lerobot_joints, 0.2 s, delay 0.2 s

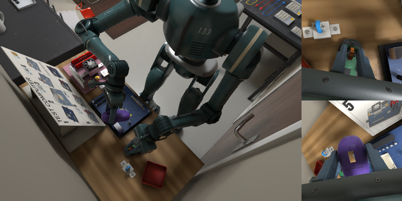R joints 60 33 -67 115 -136 85 106, 494 -72 130, 51 18 -84, -45 -78 -43, 55. L joints 21 6 -23 103 18 -85 -3, 521 70 37, 48 -30 -82, -52 -86 1, 21. Torso joints 387. Base. Camera 698 205 891, -43 -22 -88, -61 79 10
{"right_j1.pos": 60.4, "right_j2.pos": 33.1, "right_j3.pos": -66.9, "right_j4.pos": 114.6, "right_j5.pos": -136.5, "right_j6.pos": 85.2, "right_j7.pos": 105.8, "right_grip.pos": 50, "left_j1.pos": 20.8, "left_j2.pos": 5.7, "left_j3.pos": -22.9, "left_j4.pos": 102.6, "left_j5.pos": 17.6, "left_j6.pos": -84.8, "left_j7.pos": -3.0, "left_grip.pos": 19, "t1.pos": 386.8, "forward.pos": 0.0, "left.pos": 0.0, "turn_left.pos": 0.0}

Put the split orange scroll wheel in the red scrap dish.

{"right_j1.pos": 60.4, "right_j2.pos": 33.2, "right_j3.pos": -66.9, "right_j4.pos": 114.6, "right_j5.pos": -136.5, "right_j6.pos": 85.2, "right_j7.pos": 105.8, "right_grip.pos": 41, "left_j1.pos": 21.4, "left_j2.pos": 5.6, "left_j3.pos": -22.8, "left_j4.pos": 103.3, "left_j5.pos": 17.8, "left_j6.pos": -85.9, "left_j7.pos": -2.8, "left_grip.pos": 16, "t1.pos": 386.8, "forward.pos": -0.1, "left.pos": 0.0, "turn_left.pos": 0.0}
